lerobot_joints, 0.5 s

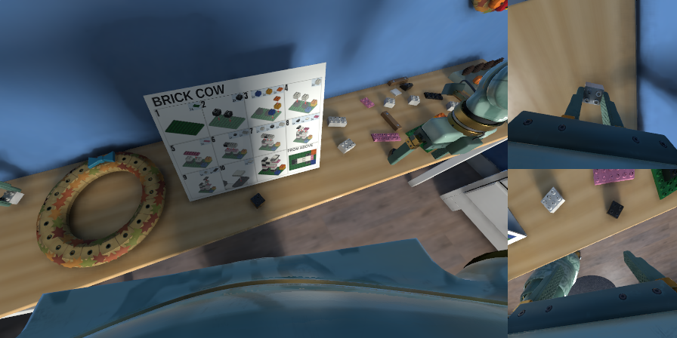R joints 22 103 -28 124 114 -81 52, 354 -445 140, 0 0 -100, 0 -100 0, 110. L joints 98 75 -119 58 128 -73 75, 431 655 39, 1 0 -100, 97 -24 1, 31. Torso joints 255. Base. Camera 166 -8 530, 47 -6 -88, -13 -99 0
{"right_j1.pos": 21.9, "right_j2.pos": 103.1, "right_j3.pos": -28.5, "right_j4.pos": 123.7, "right_j5.pos": 114.1, "right_j6.pos": -80.8, "right_j7.pos": 52.0, "right_grip.pos": 100, "left_j1.pos": 97.7, "left_j2.pos": 74.8, "left_j3.pos": -118.7, "left_j4.pos": 58.1, "left_j5.pos": 128.1, "left_j6.pos": -72.8, "left_j7.pos": 75.5, "left_grip.pos": 28, "t1.pos": 254.8, "forward.pos": 0.0, "left.pos": 0.0, "turn_left.pos": 0.0}

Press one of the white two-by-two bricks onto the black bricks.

{"right_j1.pos": 21.8, "right_j2.pos": 103.1, "right_j3.pos": -28.5, "right_j4.pos": 123.6, "right_j5.pos": 114.1, "right_j6.pos": -80.8, "right_j7.pos": 52.0, "right_grip.pos": 100, "left_j1.pos": 111.7, "left_j2.pos": 84.9, "left_j3.pos": -111.7, "left_j4.pos": 78.2, "left_j5.pos": 121.7, "left_j6.pos": -93.9, "left_j7.pos": 81.5, "left_grip.pos": 0, "t1.pos": 254.8, "forward.pos": -0.1, "left.pos": 0.0, "turn_left.pos": 0.0}
